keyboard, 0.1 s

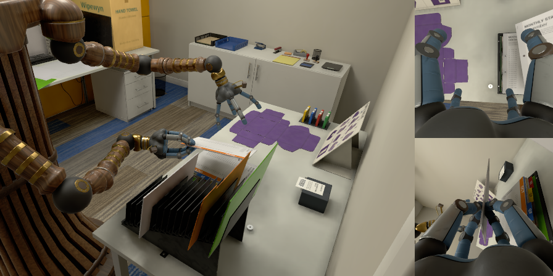R -29 690 1047, 100 -2 -3, 3 90 44, 3, tips 0 -11 178, 12 1 177, 2 11 177, -10 -1 177. L 193 657 1276, 50 84 -19, 11 -28 -95, 195, tips 0 110 179, 110 0 179, 0 -110 179, -110 0 179. Base. Camera 896, 3 53 85, 100 -6 0

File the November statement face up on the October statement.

R> d2 f19 w9 i2 e2 x3 index 1 -1 0 middle -1 1 1
